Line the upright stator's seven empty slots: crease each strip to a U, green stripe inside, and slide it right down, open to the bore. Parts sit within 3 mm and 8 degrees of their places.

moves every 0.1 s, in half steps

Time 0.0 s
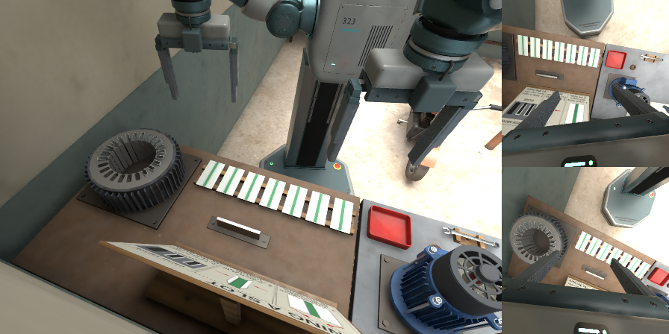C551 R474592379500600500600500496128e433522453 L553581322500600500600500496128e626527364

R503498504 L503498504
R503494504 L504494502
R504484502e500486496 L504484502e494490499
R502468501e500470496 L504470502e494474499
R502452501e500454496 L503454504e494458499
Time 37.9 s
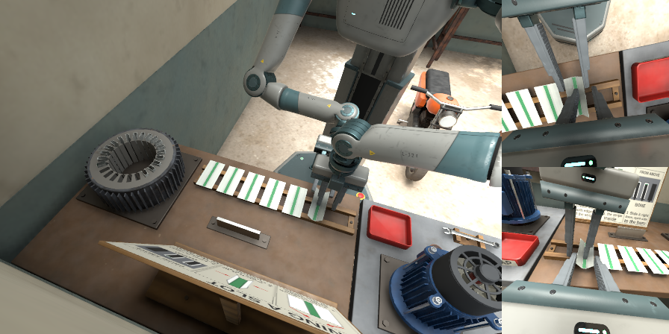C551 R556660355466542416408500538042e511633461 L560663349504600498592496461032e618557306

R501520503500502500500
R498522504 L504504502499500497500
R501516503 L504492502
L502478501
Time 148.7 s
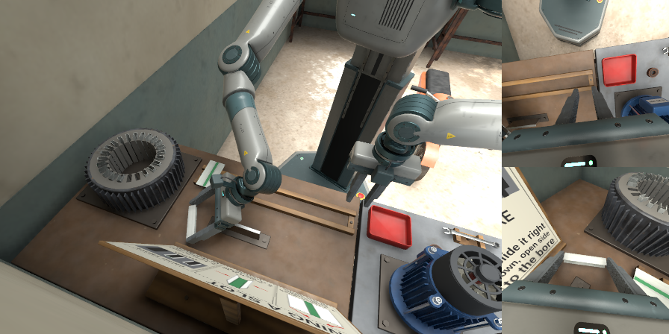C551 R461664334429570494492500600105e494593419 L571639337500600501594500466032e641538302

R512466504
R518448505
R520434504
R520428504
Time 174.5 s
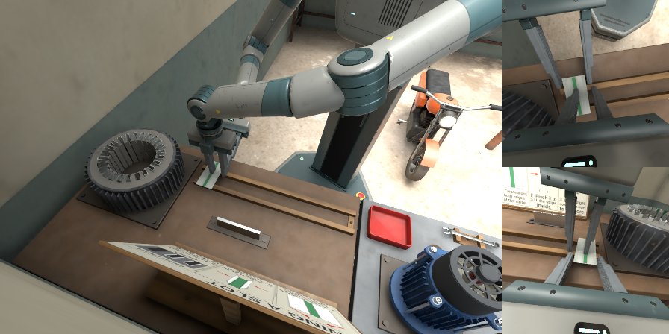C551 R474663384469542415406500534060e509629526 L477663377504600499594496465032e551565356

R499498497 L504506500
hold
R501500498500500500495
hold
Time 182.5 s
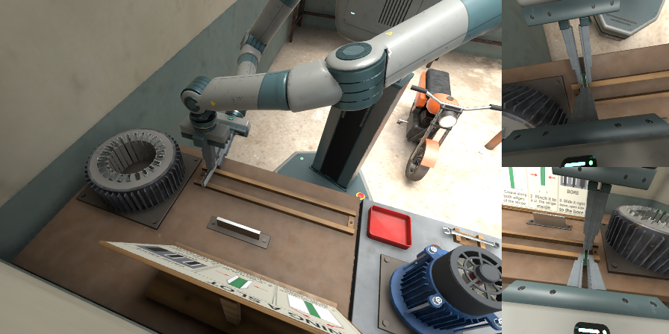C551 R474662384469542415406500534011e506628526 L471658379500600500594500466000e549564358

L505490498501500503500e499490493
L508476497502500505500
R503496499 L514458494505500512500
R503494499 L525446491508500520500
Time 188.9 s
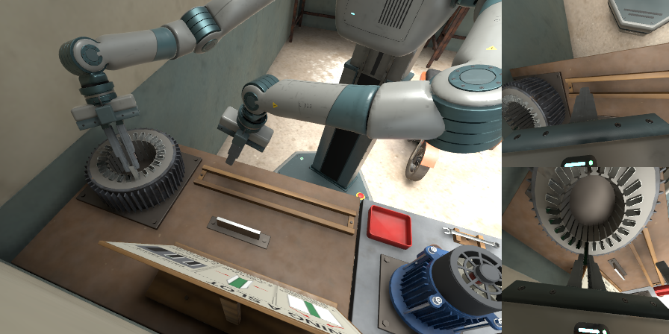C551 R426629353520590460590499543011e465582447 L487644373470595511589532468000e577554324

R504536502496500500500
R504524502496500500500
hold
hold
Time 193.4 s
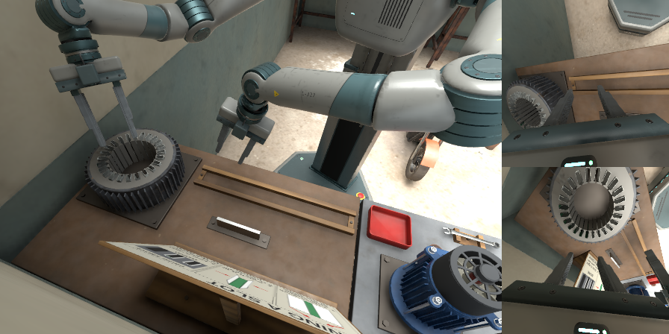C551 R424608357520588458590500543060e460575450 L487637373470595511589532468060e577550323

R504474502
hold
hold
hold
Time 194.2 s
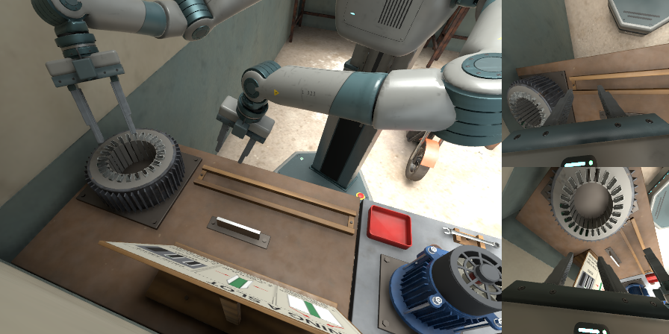C551 R424605357520588458590500543060e460574450 L487637373470595511589532468060e577550323

hold
hold
hold
hold
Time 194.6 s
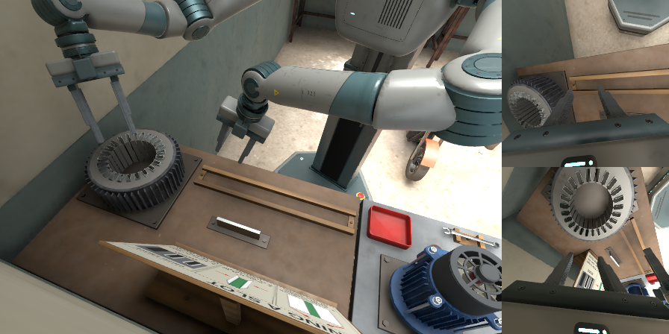C551 R424605357520588458590500543060e460574450 L487637373470595511589532468060e577550323

done
